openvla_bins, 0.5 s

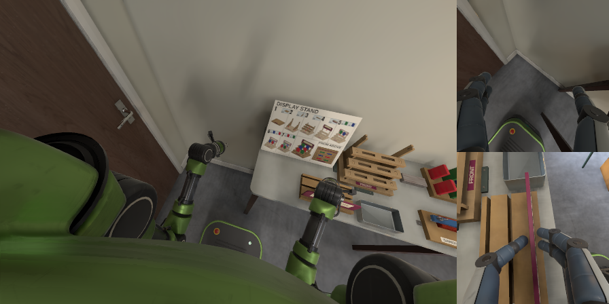R 492 224 719, 51 59 63, -32 81 -49, 14, tips 0 -16 145, 12 15 147, -12 15 147. L -78 -22 828, -17 -4 98, 95 -26 16, 126, tips 0 75 145, 12 -74 147, -12 -74 147. Base. Camera 808, 0 -52 -86

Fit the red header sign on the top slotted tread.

128 128 128 128 128 128 0 128 134 128 128 121 128 128 121 128 128 128 128 128 128 128 255 128 128 128 128 128 128 128 128 128 128 128 128
